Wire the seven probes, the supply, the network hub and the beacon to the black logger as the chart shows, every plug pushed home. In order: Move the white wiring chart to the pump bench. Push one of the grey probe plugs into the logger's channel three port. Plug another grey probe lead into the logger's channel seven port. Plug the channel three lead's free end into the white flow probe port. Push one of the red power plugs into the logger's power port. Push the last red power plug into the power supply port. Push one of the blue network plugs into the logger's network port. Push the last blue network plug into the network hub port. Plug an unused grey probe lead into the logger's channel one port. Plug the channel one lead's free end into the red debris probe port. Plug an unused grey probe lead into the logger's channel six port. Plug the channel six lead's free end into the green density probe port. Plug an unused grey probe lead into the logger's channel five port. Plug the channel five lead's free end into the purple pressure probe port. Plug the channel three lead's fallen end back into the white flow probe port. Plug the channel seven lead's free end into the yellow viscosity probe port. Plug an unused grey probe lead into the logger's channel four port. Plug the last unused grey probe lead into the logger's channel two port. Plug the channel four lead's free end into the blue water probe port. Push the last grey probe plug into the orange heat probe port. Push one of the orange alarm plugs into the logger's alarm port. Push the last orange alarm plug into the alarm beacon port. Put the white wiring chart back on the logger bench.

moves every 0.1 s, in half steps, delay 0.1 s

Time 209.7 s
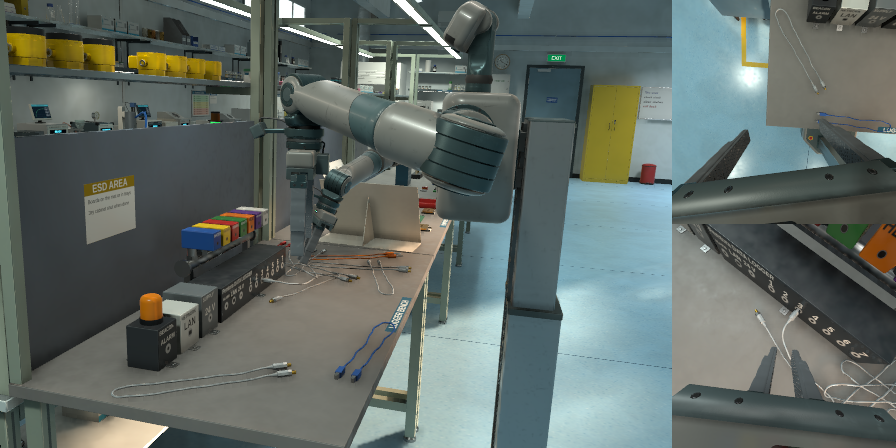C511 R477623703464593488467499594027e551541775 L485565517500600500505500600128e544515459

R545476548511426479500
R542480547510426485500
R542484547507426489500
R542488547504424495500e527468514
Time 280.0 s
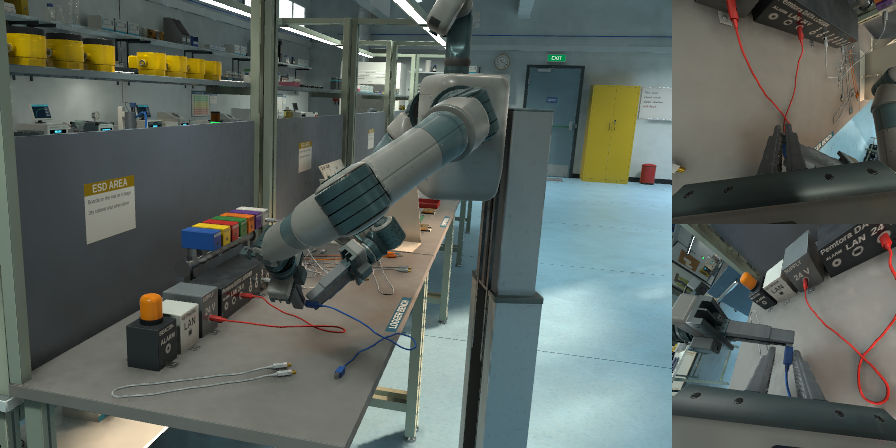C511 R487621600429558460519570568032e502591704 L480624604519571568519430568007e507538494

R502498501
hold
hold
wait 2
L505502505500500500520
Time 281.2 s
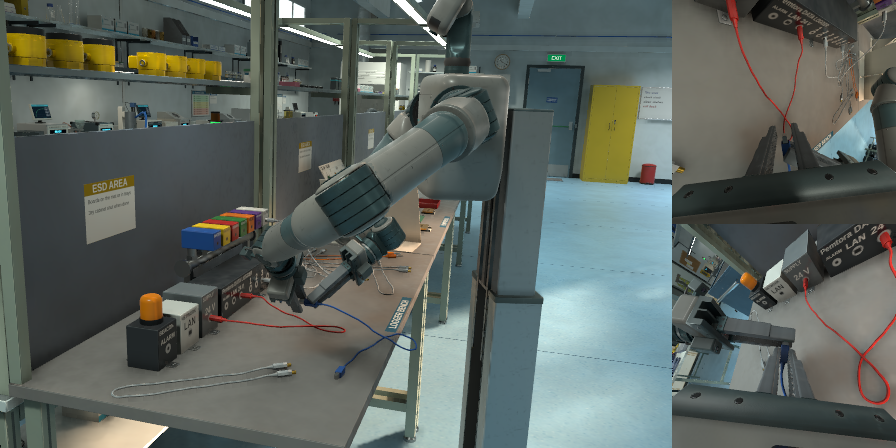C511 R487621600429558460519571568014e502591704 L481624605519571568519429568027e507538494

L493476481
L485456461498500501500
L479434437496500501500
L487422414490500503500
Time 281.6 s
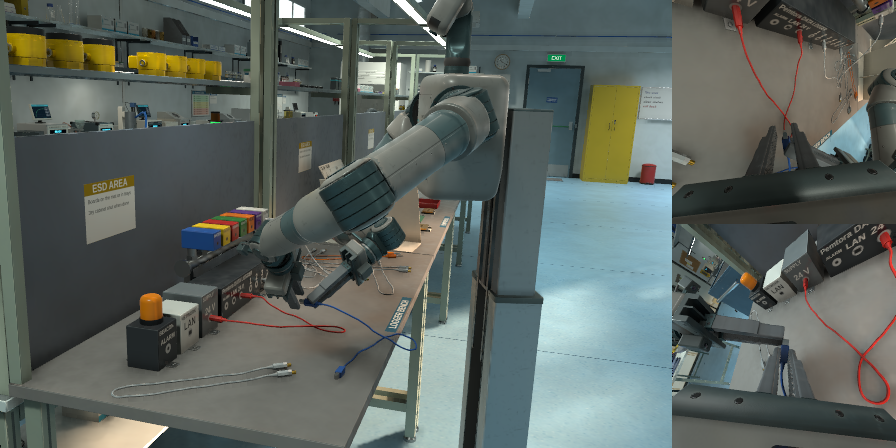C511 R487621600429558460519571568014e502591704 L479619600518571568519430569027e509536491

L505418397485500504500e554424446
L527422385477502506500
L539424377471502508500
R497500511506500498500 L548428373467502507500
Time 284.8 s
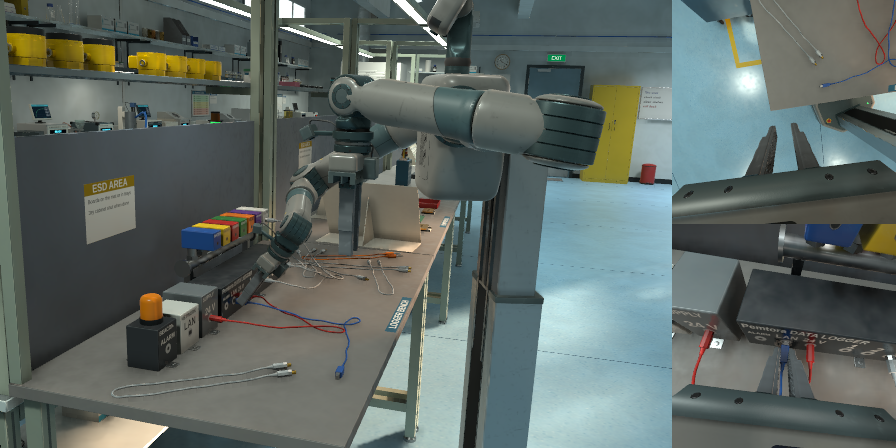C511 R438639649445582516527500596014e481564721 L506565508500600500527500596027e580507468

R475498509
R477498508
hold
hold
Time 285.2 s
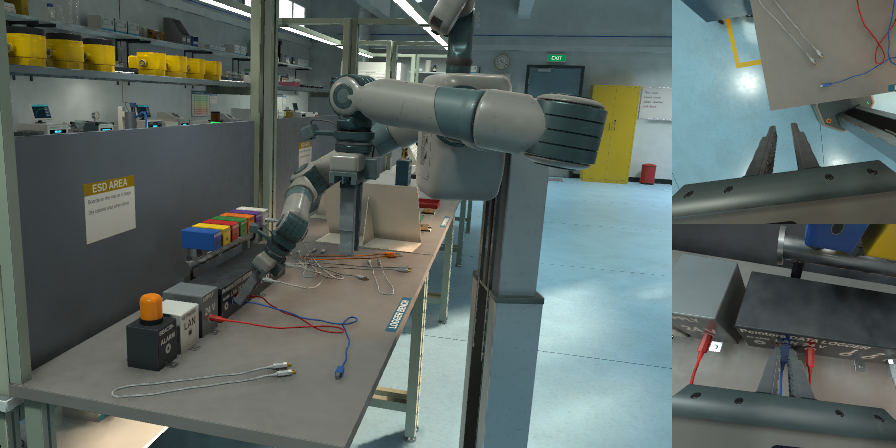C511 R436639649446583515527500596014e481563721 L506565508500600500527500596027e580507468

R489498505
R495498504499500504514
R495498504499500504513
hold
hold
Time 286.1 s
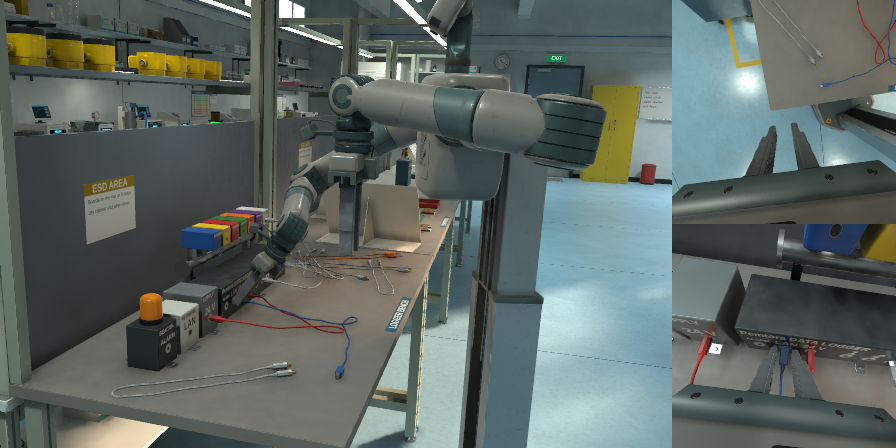C511 R435639649445582515527500596027e481564721 L506565508500600500527500596027e580507468

hold
R512482499 L501510512498490501500
R528464495 L502526524498478501500
R545452490e491490496 L501548541500462500500
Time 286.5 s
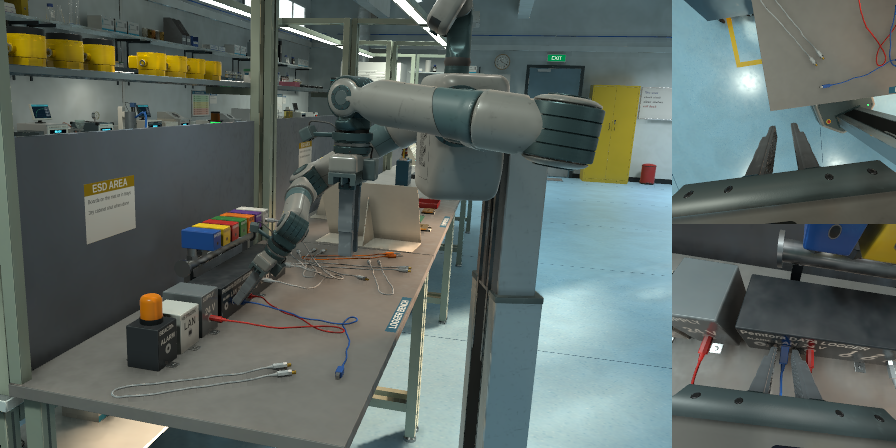C511 R436638649445582515527500596027e481564721 L506566509500600500524500597027e580507468

R559452488 L500566554500450500500
R578456491501500498500 L497580565500440500500
R588460505500500494500 L499588571501432502500
R570452543497500488500e506484546 L498592575501430502500
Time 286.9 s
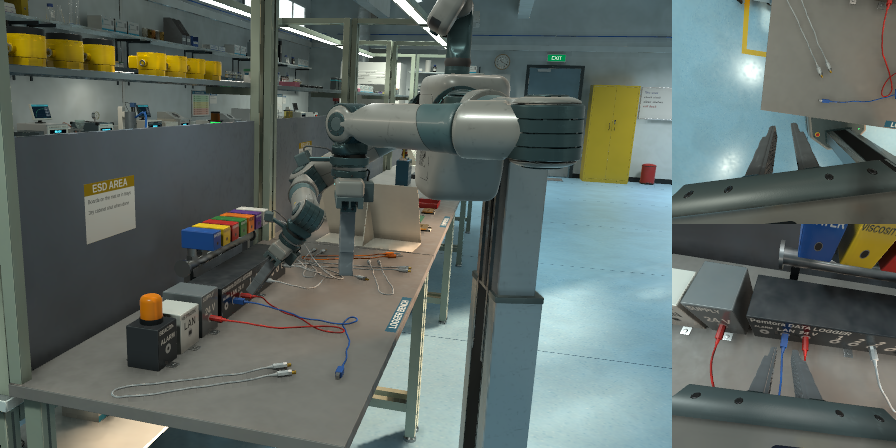C511 R448629647445582515527500596027e480563721 L505579518501600499493501600027e574507467

R542440586495502483500e509458593 L500594575501428502500
R520430619494502479500e514432627 L498594577501428502500
R512428629494500477500e525424638 L498594577502428501500
R513426631494500477500e536416639 L498594575502428501500
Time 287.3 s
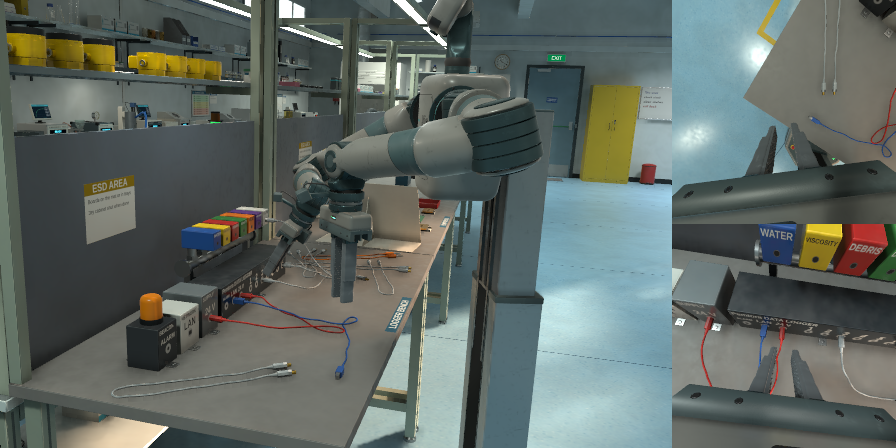C511 R455619662454588512527500596027e482558735 L504596531500600499450501587027e559509468

R519426630494500477500e549416636 L499594573502428501500
R526426628494502477500e560414631 L499594573501426502500e393548533
R533428628494502479500e573416625 L499594573500428500500
R542430625494500479500e586420618 L498588567500436500500
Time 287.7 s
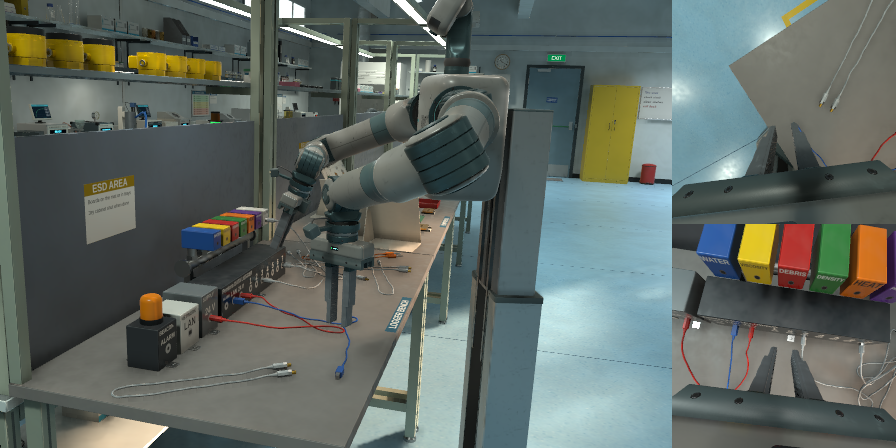C511 R459606684467594509527501596027e490543760 L504614545500600499417500556027e540517472

R550430623495500481500e597420612 L499582556501446502500
R560432621495500483500e607420604 L500566537501464502500
R568432620498502484500 L501550518501480502500
R573432617498500484500 L502528506
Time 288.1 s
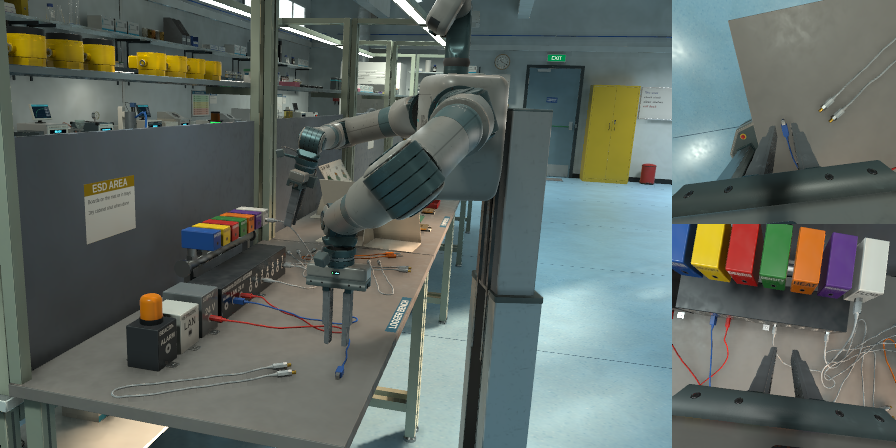C511 R468594706477597505527501596027e508528781 L503628554500600499404501528027e526528479

R577434616498500484500
R575434616496500485500 L502502499
R575434616496502485500
R575434616496502485500
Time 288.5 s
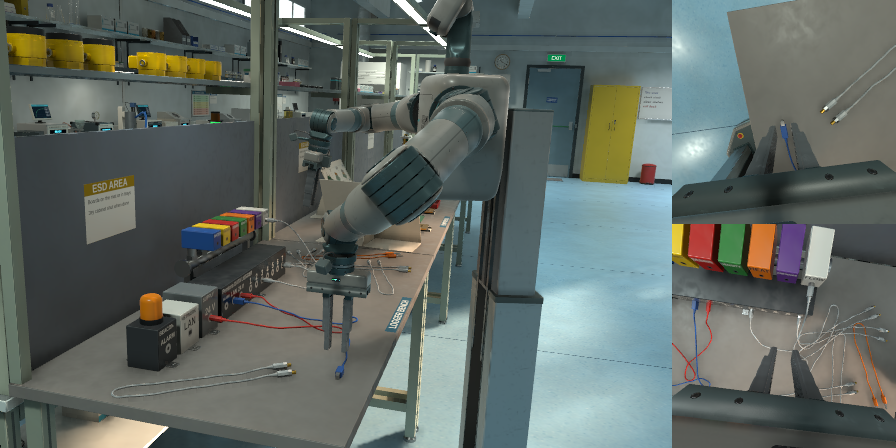C511 R481582728486599503527500596027e532515795 L503631554500600499404500526027e525530480

R575434614496500485500
R573436609496500485500
R566442598498500486500
R552454577499500488500
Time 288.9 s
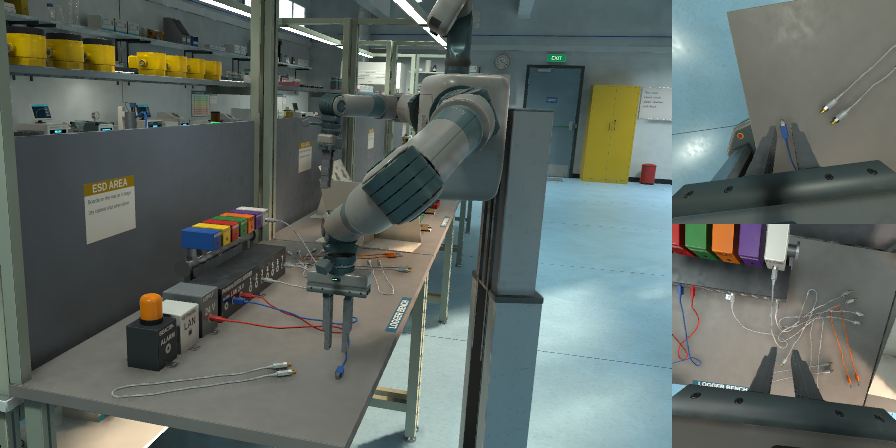C511 R494570748495600500527501596027e560505801 L503631554500600499404500526027e526530480

R538468554500500492500
R521482530
hold
hold
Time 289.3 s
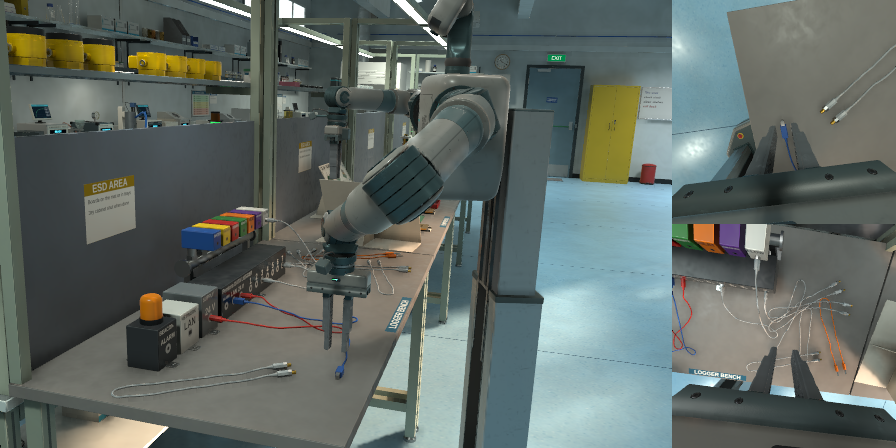C511 R500565757500600499527501596027e573501801 L503631554500600499404500526027e525530480

R502498499
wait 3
R501498498 L501500498
R501498496
hold
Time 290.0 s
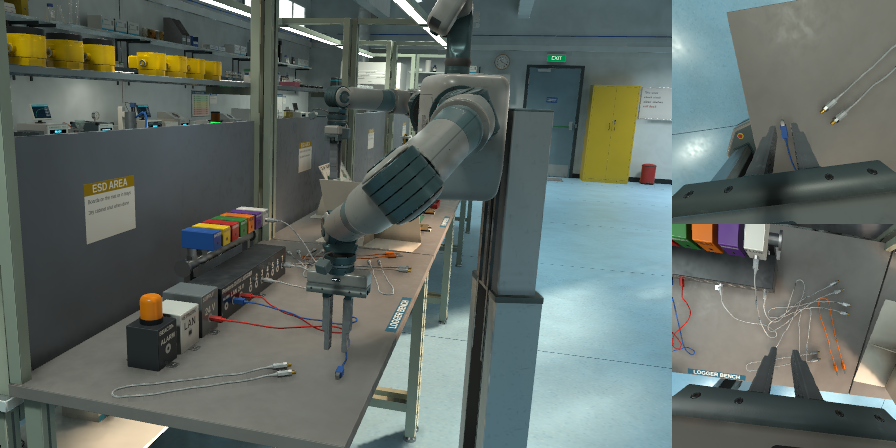C511 R500565757500600500527500596027e573501801 L503631554500600499404500526027e525530480

hold
L503498497
hold
hold
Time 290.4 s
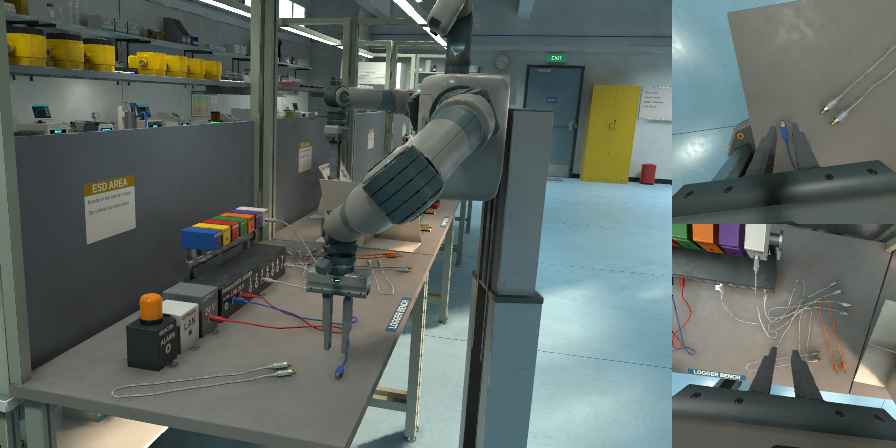C511 R500565757500600500527500596027e573501801 L503631554500600499404500526027e526530480

L503516497
L503532497500496500500
L505552495500494500500
L505562495500494500500
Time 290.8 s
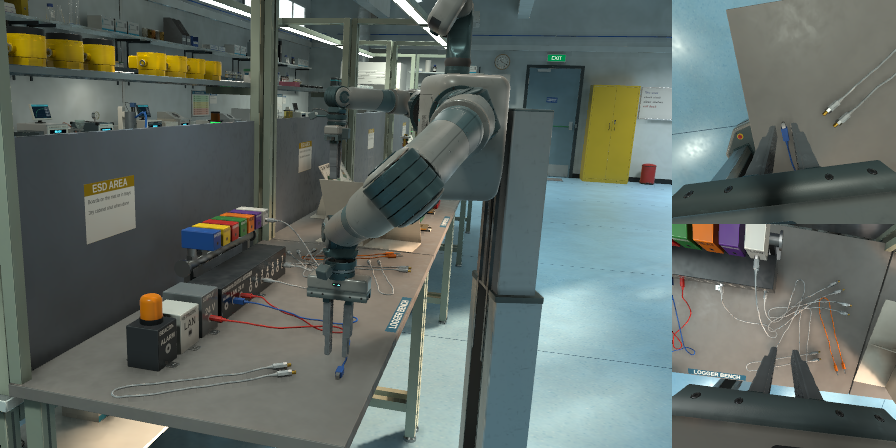C511 R500565757500600500527500596027e573501801 L503635553500600499403500525027e526531480

L507560494502496499500
L505550495501496502500
L503540497501498502500
L502532499
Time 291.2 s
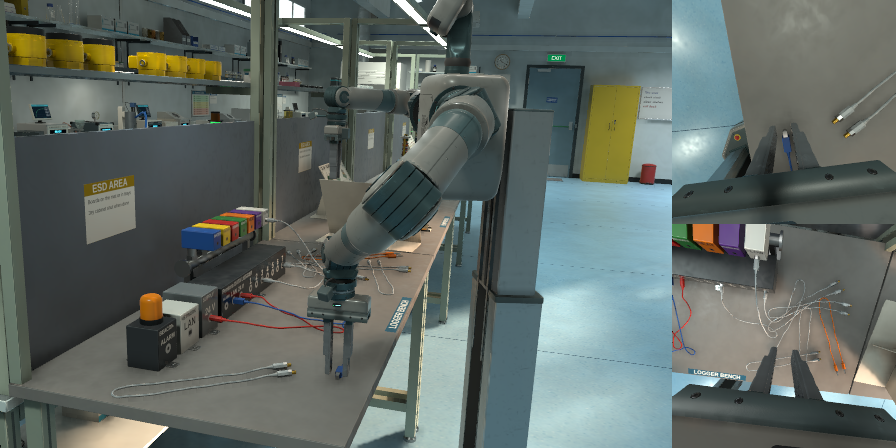C511 R500565757500600500527500596027e573501801 L504645552500600500403500522027e526536481

L502522499
hold
hold
hold
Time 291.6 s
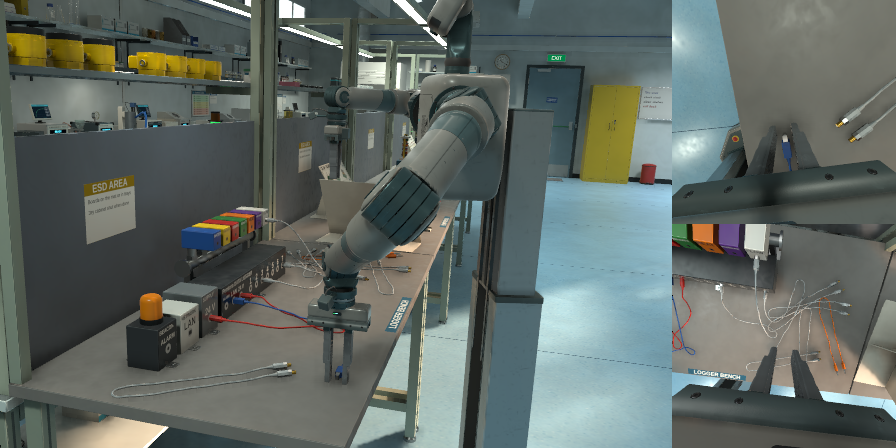C511 R500565757500600500527500596027e573501801 L504649552500600500403500522027e525539482

L502498499500500500473
hold
hold
hold
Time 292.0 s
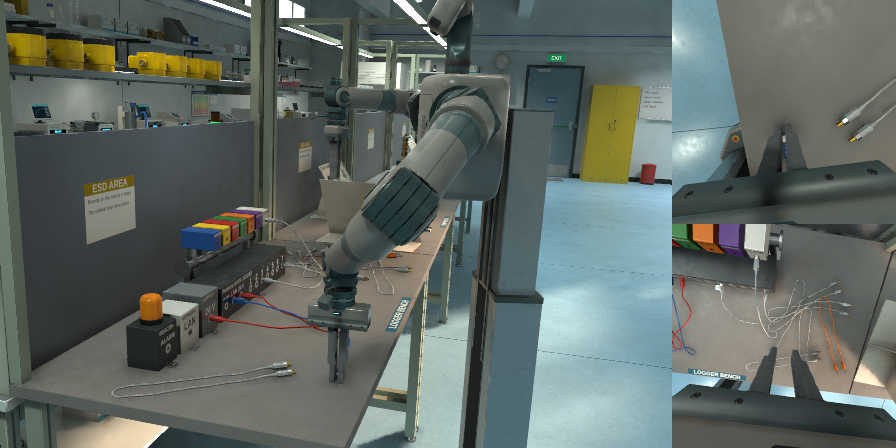C511 R500565757500600500527500596027e573501801 L504649552500600500403500522007e525539482

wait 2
R484498488497500505504 L502480499
R462498473494500510503 L502460499
R433500452490500517500 L498438501501504502500
R414502434487502522500 L497430503501510502500e503462487
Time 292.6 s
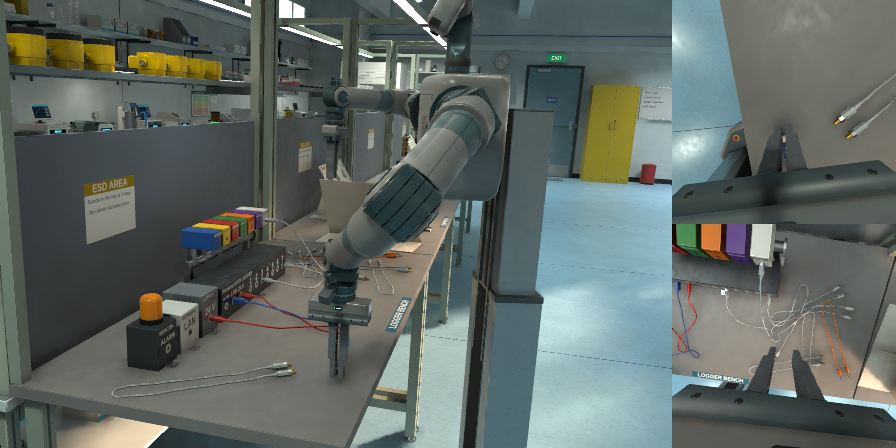C511 R496565754496600498527503596030e571501801 L504644552500600500403500523007e526537482

R405508416484502525500 L490436509501524504500e495464491
R407512403484502523500 L485452514502538506500e491474496
R418520390483502521505 L477470523505552509500e488484501
R432524380482502519500 L474484528507564511500e486486502
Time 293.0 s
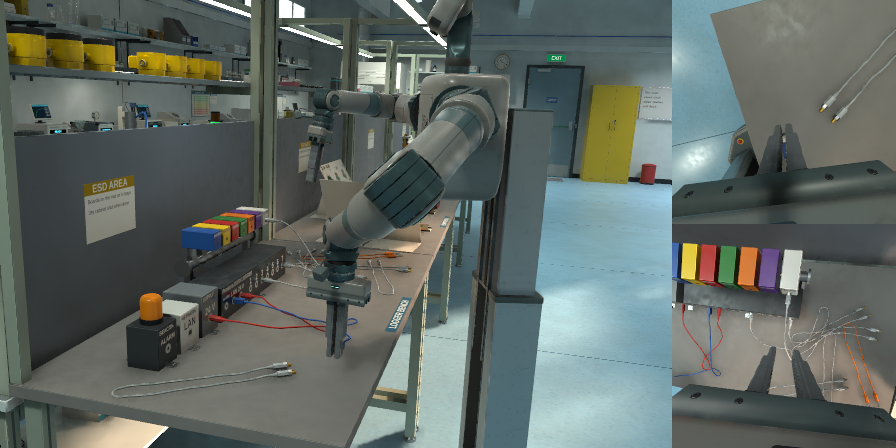C511 R479567739483598489527516595030e558505801 L502634554497600501408497539007e526531480

R451532372483502515497 L471492529509570512500e486486504
R464538367483502513500e402532477 L471494531511572511500e486484504
R476542359484500509500e397536470 L472492533513570511500e488482501
R483546355483500507500 L473492538516570512500e485482504
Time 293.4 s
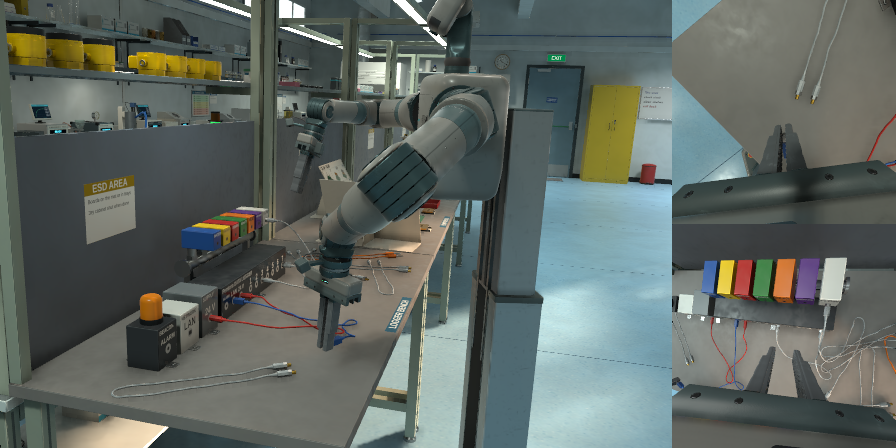C511 R469573717474594480527527592032e541511798 L496633560492599509433488573007e524529480

R487546352485500506500 L477490552520568513500
R489548354485500504500 L482488569526568512500
R491548353483500505500 L484482585532564512500
R490548356483500505500 L483480598540560510500
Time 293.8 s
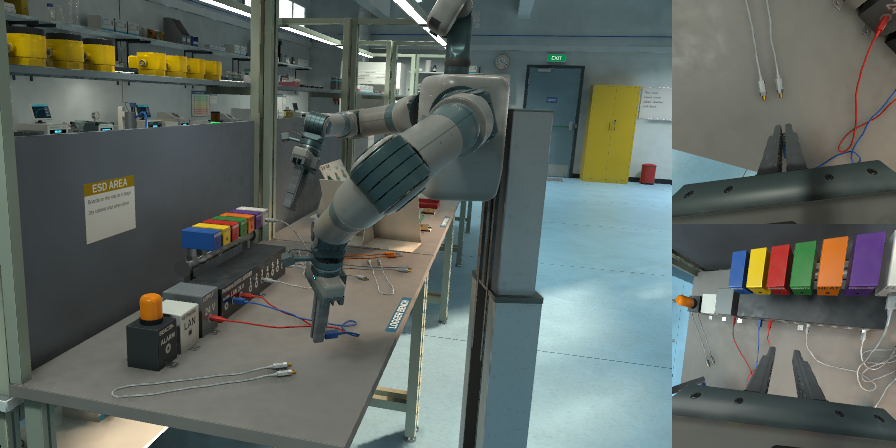C511 R466582690472591471526536590032e520520790 L492631570492596526471473592007e521526481

R490544364485500506500e408572421 L477478599541554505500
R491540374487500506500e419566423 L472478597542548503500
R493538382487500506500 L465478592541542499500
R495538383487500506500 L465480586539538498500e449522541
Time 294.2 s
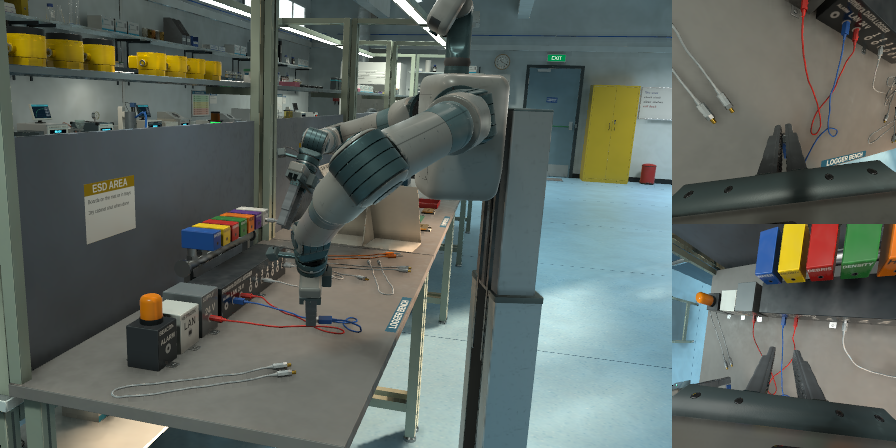C511 R464590666469588463525545586032e503533776 L488628588502586550502450586007e513524486

R499536384487500506500 L466478582536534496500e470554535
R512536383486502510500 L475480569530528496500e489570528
R526536383487504514500 L483482552524520498500e494558522
R547534390488508518500 L493488529516512498500e496536516
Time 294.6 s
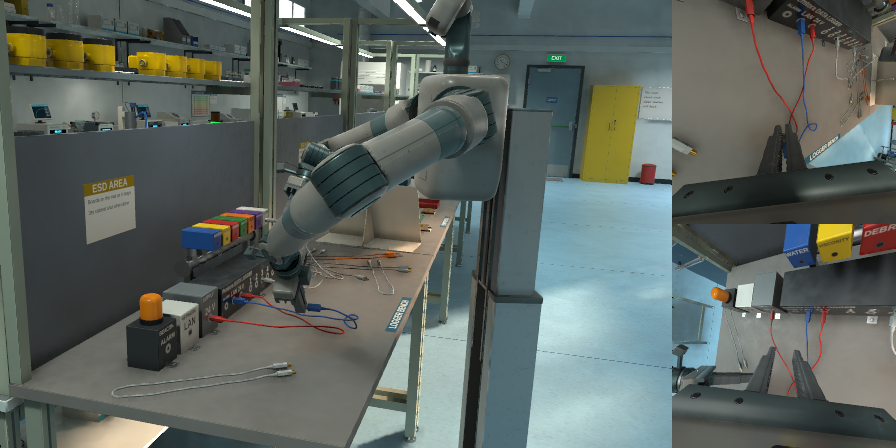C511 R464598645465583456523553582032e492546760 L481624601516574565517433572007e506531492

R566528399487512522500 L500494515508504500500
R585520410488516526500
R601516421489520528500e544636378
R613512428490522532500e563638367
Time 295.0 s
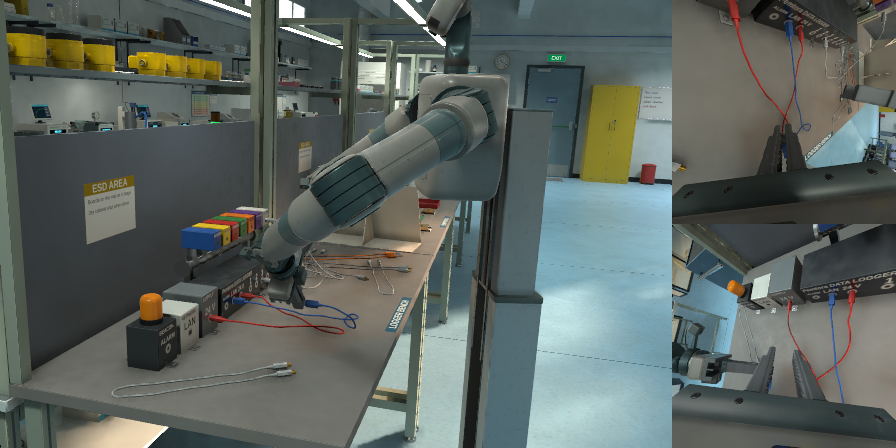C511 R476603626452574454521561576032e492567741 L481624604518571568519429568007e506535493

R615510435490524532500e579632364
R598512440491522527500e579608379
R567518449493518521500e565576405
R525522462495512514500e537538446
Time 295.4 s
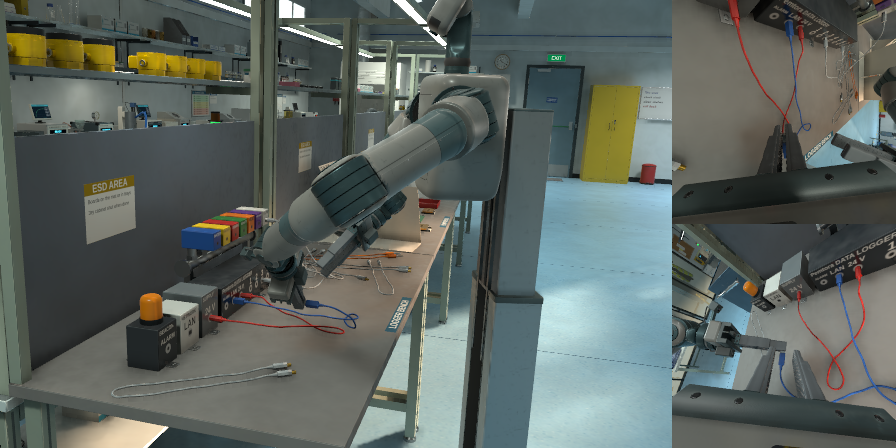C511 R495605614434562458520569570032e505590717 L481624604518571568519429568007e506535493

R498524476e513514478
R489514489
hold
R500500500 L502498501
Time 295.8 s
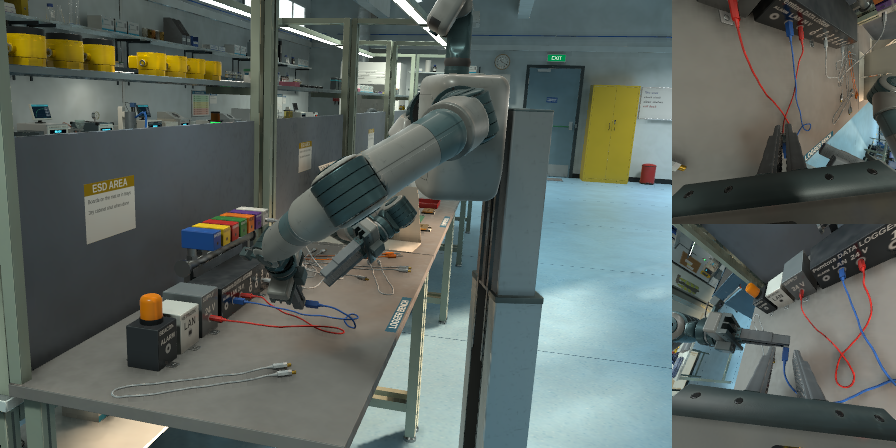C511 R495609610429558460520571568032e510595710 L481624604518571568519429568007e506535494

hold
hold
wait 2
R502498506 L501498504
R502498506 L502498506
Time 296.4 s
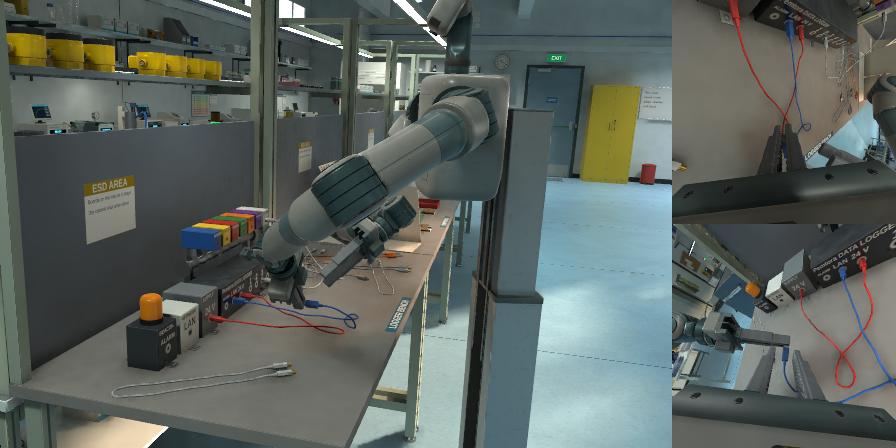C511 R495609609430558460520571568032e510595710 L481624604518571568519429568007e506535494

hold
hold
hold
R498510492
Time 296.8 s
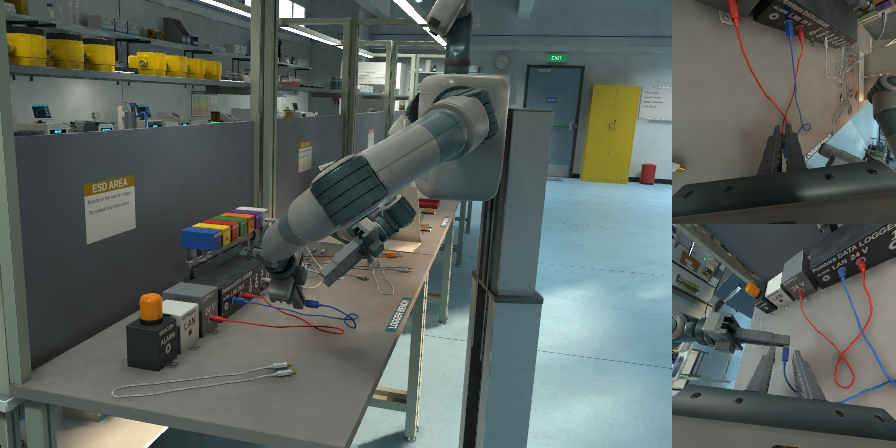C511 R495609610430558460520571568032e510595711 L481624604518571568519429568007e505535494

R493524481
R487538468e500502484
R483544461e497502480
R482542464e495500483
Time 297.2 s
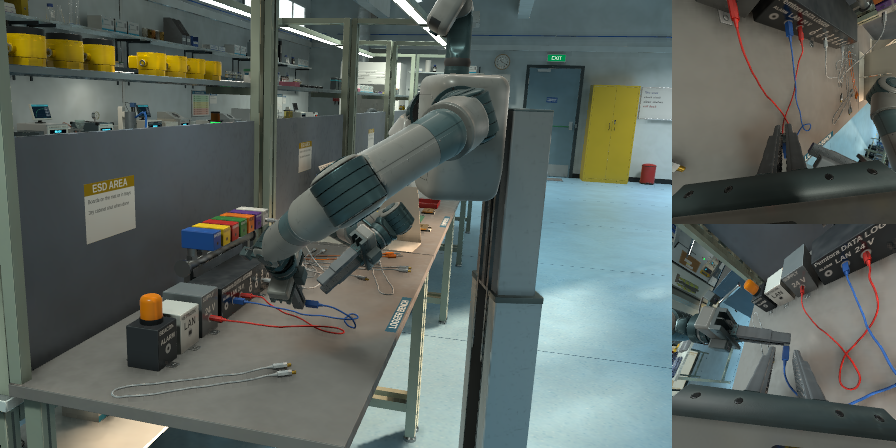C511 R493614606429558460520571568032e510596709 L481624604518571568519429568007e505535494

R480534472e495498489
R479524483e493496496
R480518489e491494498
R486510494
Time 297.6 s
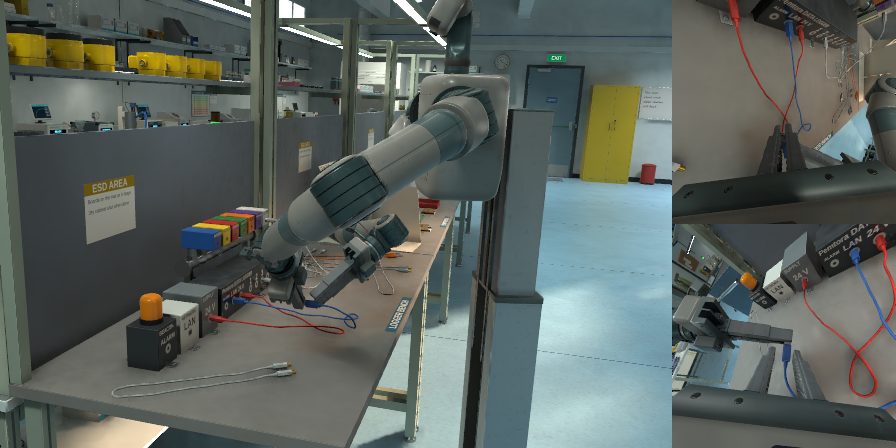C511 R489621601429558460520571568032e509596706 L481624604518571568519429568007e505535494

hold
R500500500
hold
R502498501501500502468
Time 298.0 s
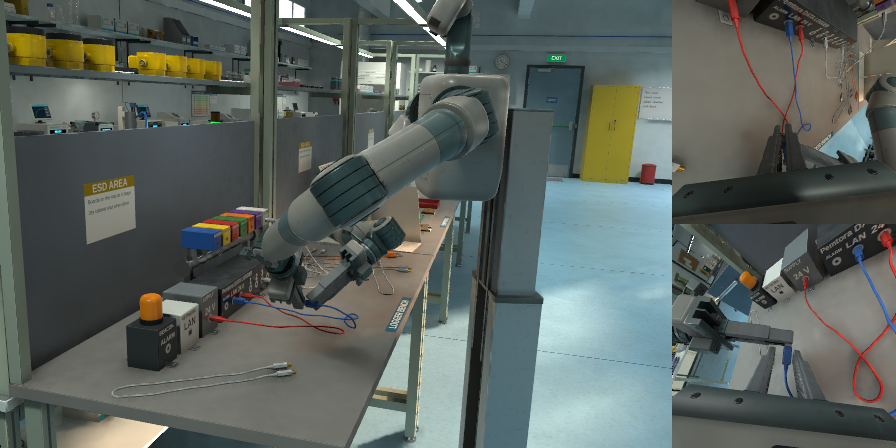C511 R487622600429558460519571568032e509595706 L481624604518571568519429568007e505535494

hold
hold
hold
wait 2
L503500503498502501520
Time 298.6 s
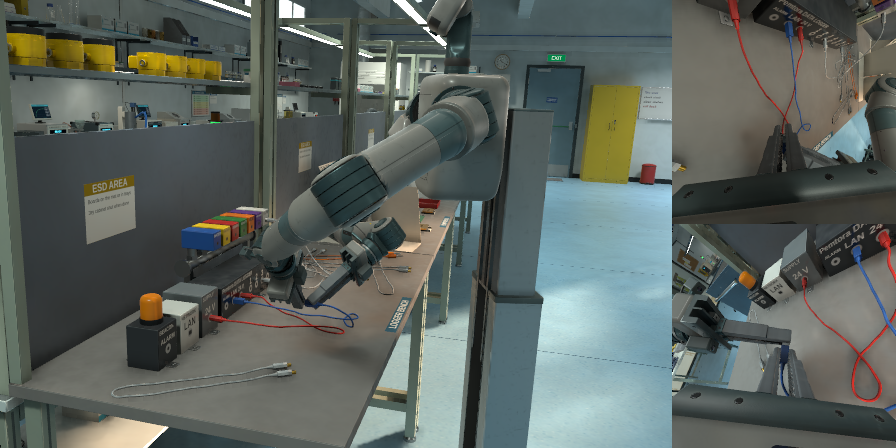C511 R488622600429558460520570568014e509596706 L480623604518570569519429568007e506535494

hold
hold
hold
hold
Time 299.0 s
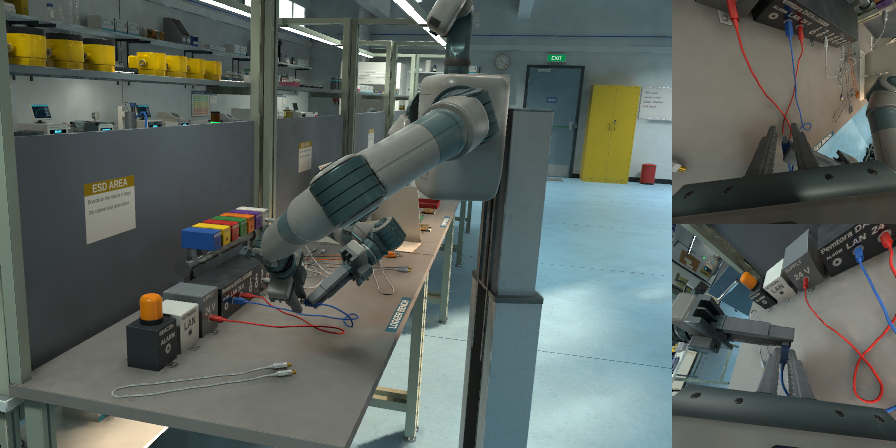C511 R487622600429558460519571568014e509595706 L480624604519571568519430568027e505535494

hold
L499490496
L493476483
L485456461
L479434437498500501500
L488422416492500502500
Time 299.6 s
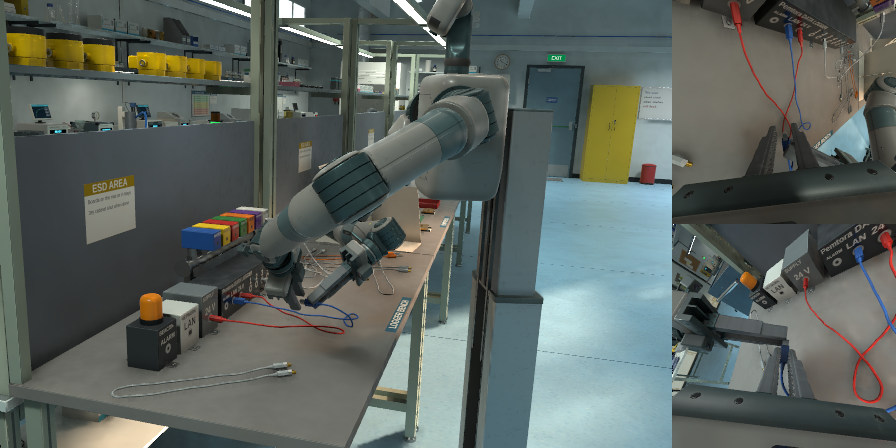C511 R487622600429558460519571568014e509595706 L479620601519571568519430568027e507533492

L506418399483500505500e559428444
L525422385475500507500e571416441
L539426377469500508500
R494502500504500499500 L549428375467500507500
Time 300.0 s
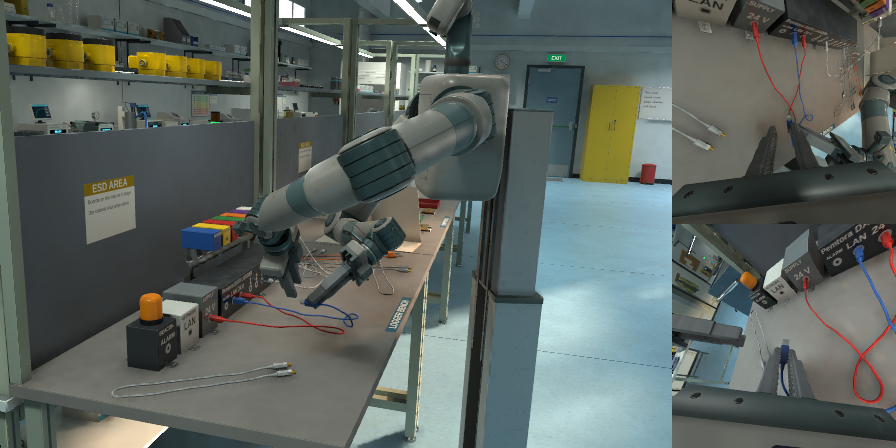C511 R487622600429558460519571568014e509595706 L479606583516577562521436574027e518520482

R477506492512500497500 L552428372467502507500
R452514482525500491500e460476451 L552428370465502508500
R424522471538500488500e442462423 L550430370465502508500
R401528463550500486500e431448399 L550428370465502508500
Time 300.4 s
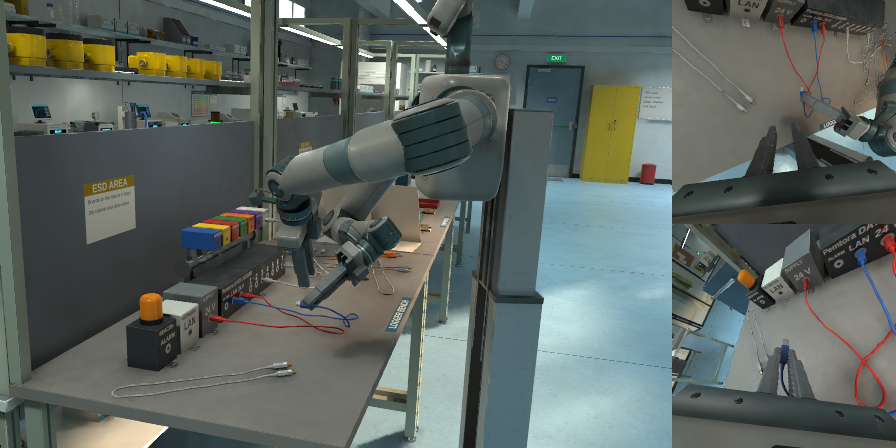C511 R484623598430562464520566573014e506594703 L487593560512589545524454585027e537510472

R387532456558500484500e431438378 L550428370465500508500
R384532455561500481500e439432367 L550428372465500508500
R387528458559500482500e452428362 L549430377467500507500
R391526465554500483500e465428371 L547430382469502506500
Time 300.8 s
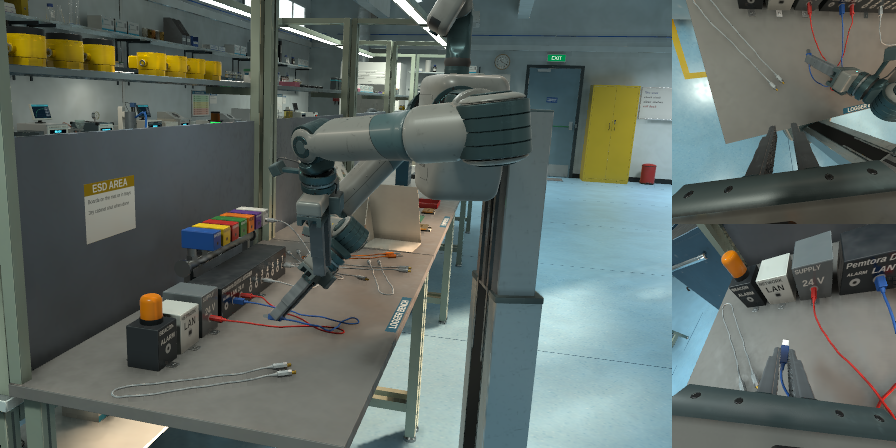C511 R464630590436576488525535590014e494584682 L495581536506597525526474593027e558506468

R398524476544500488500 L546432386469502506500
R404524489531500492500 L541438400471500506500
R409524502517498495500 L532452421476500504500
R419522514508498498500 L523466448484500502500
